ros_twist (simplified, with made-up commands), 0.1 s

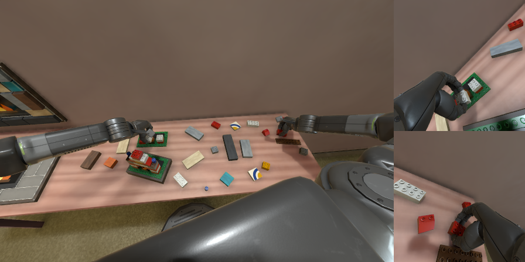R 332 -629 21, 0 0 -100, 78 -63 0, 26, tips 16 26 124, 23 67 125, 6 67 125, -10 43 56, -22 42 51. L 494 68 93, 0 2 -100, -90 44 1, 26, tips 15 -26 124, 24 -67 125, 6 -67 125, -10 -42 56, -22 -42 51. Base. Head -20 54. Camera 60 -28 664, 55 -20 -81, -34 -94 0

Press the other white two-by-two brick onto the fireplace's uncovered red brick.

right_twist: {linear: {x: 0.000, y: 0.000, z: 0.000}, angular: {x: 0.00, y: 0.00, z: 0.00}}
right_gripper: {position: 0.011}
right_thumb: {thumb_x: 0.000, thumb_y: 0.000, thumb_z: 0.000}
right_index: {index_x: 0.000, index_y: 0.000, index_z: 0.000}
right_middle: {middle_x: 0.000, middle_y: 0.000, middle_z: 0.000}
right_ring: {ring_x: 0.000, ring_y: 0.000, ring_z: 0.000}
right_little: {little_x: 0.000, little_y: 0.000, little_z: 0.000}
left_twist: {linear: {x: 0.134, y: 0.118, z: -0.052}, angular: {x: 0.03, y: -0.02, z: 0.40}}
left_gripper: {position: 0.011}
left_thumb: {thumb_x: 0.000, thumb_y: 0.000, thumb_z: 0.000}
left_index: {index_x: 0.000, index_y: 0.000, index_z: 0.000}
left_middle: {middle_x: 0.000, middle_y: 0.000, middle_z: 0.000}
left_ring: {ring_x: 0.000, ring_y: 0.000, ring_z: 0.000}
left_little: {little_x: 0.000, little_y: 0.000, little_z: 0.000}
cmd_vel: {linear: {x: 0.000, y: 0.000}, angular: {z: 0.00}}
head: {pan: 0.00, tilt: 0.00}
